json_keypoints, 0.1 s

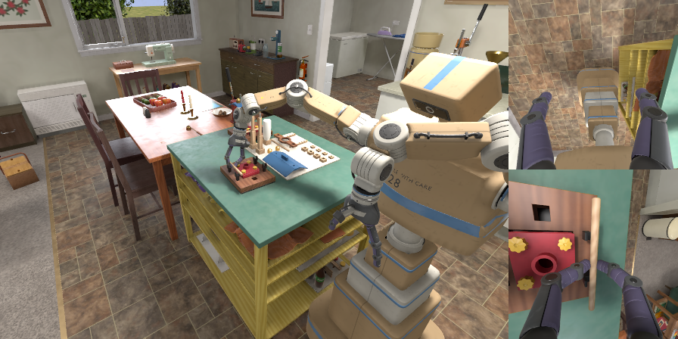R 392 -661 93, 31 9 -95, 95 -4 31, 6, tips 0 -11 146, 0 11 146. L 408 42 216, 0 0 -100, 0 -100 0, 126, tips 0 75 146, 0 -74 147. Base. Camera 892 342 768, -44 -72 -53, -85 53 -2
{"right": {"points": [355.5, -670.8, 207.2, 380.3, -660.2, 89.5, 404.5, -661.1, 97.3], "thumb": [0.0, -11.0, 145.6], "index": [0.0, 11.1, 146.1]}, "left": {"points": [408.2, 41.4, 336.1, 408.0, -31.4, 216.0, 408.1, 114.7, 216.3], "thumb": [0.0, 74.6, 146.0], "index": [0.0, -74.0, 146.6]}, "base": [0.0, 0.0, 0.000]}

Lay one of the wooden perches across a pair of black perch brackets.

{"right": {"points": [354.6, -670.9, 207.9, 382.0, -660.3, 91.1, 401.0, -661.0, 97.2], "thumb": [0.0, 1.5, 140.2], "index": [0.0, -6.8, 137.0]}, "left": {"points": [408.0, 41.2, 336.2, 407.9, -31.5, 216.0, 407.9, 114.6, 216.4]}}
